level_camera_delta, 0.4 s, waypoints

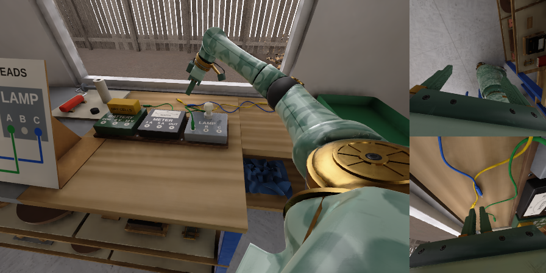R -66 294 632, -46 88 14, -18 6 -98, 10. L -441 180 -131, 5 100 -4, 62 0 79, 110. Base. Head -52 41. Camera 365, 0 65 76, 100 0 0

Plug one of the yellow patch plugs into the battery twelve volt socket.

R473474513493529502513 L500500500 B500500500
